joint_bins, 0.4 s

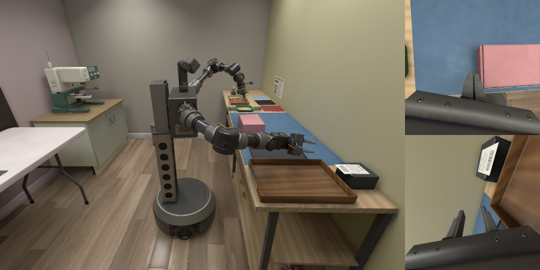R joints 94 68 -107 98 -2 -28 -15, 717 -480 129, 97 1 -24, -22 -38 -90, 36. L joints 133 37 -117 107 -66 17 -39, 563 252 184, 32 -12 -94, -34 -94 1, 2. Torso joints 588. Base. Camera 100 -1305 615, 5 90 -42, 100 -6 -2

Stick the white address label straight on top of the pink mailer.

124 120 129 89 121 130 184 83 129 128 128 127 128 129 128 14 127 128 128 128
